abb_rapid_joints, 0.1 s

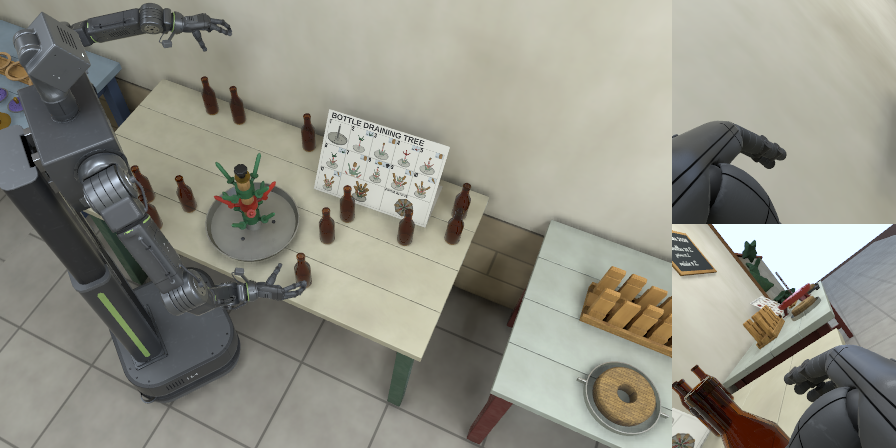R joints 10 41 -77 64 107 70 54, 425 -335 113, 92 36 -16, 37 -93 2, 81, tips 13 -11 103, 18 89 104, 3 90 105, -11 90 102, -24 88 86. L joints -3 70 6 122 54 -39 22, 521 330 483, 48 -13 -87, -84 22 -50, 81, tips 13 11 103, 20 -88 105, 6 -90 105, -8 -34 55, -18 -33 50. Torso joints 890. Base. Camera 158 -1165 1727, 25 48 -84, 88 -47 -1
T_ROB_R: MoveAbsJ [10.3,41.3,-77.0,64.4,106.9,70.1,54.4], vmax, fine, tool0;
T_ROB_R: g_MoveTo 80.6;
T_ROB_R: Set_thumb [12.6,-10.5,103.2];
T_ROB_R: Set_index [17.7,89.1,104.2];
T_ROB_R: Set_middle [3.3,89.7,105.3];
T_ROB_R: Set_ring [-10.5,90.0,102.1];
T_ROB_R: Set_little [-23.6,87.9,85.7];
T_ROB_L: MoveAbsJ [-2.9,70.1,6.2,122.3,53.6,-38.6,22.0], vmax, fine, tool0;
T_ROB_L: g_MoveTo 80.6;
T_ROB_L: Set_thumb [12.5,10.6,103.2];
T_ROB_L: Set_index [19.9,-87.8,104.8];
T_ROB_L: Set_middle [5.5,-89.8,105.0];
T_ROB_L: Set_ring [-8.3,-33.9,55.4];
T_ROB_L: Set_little [-18.0,-32.9,50.0];
Set_torso [890.4];
Set_base [0.0,0.0,0.0];

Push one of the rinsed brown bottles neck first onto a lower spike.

T_ROB_R: MoveAbsJ [3.8,37.6,-70.1,61.2,106.7,70.1,53.1], vmax, fine, tool0;
T_ROB_R: Set_thumb [12.5,-10.3,103.3];
T_ROB_R: Set_index [17.8,89.0,104.3];
T_ROB_R: Set_middle [3.3,89.6,105.3];
T_ROB_R: Set_ring [-10.6,89.9,102.2];
T_ROB_R: Set_little [-23.7,87.8,85.8];
T_ROB_L: MoveAbsJ [-2.8,70.0,6.1,122.3,53.6,-38.6,22.1], vmax, fine, tool0;
T_ROB_L: Set_thumb [12.8,10.4,102.7];
T_ROB_L: Set_index [20.1,-89.4,104.1];
T_ROB_L: Set_middle [5.5,-89.9,105.0];
T_ROB_L: Set_ring [-8.3,-34.0,55.6];
T_ROB_L: Set_little [-17.9,-32.9,50.0];
